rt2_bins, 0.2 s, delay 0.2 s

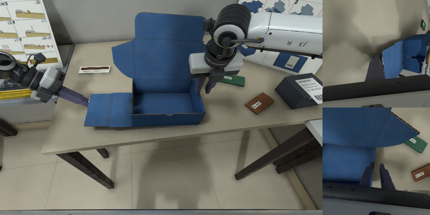R 514 -143 892, 25 -3 -97, 6 -100 4, 24. L 508 272 822, 6 -66 -75, 7 -74 66, 0. Base. Head 0 54. Camera 141 0 1299, 59 0 -81, 0 -100 0

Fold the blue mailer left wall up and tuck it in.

0 128 131 129 124 127 129 207 122 115 141 113 123 128 255 128 128 128 128 128
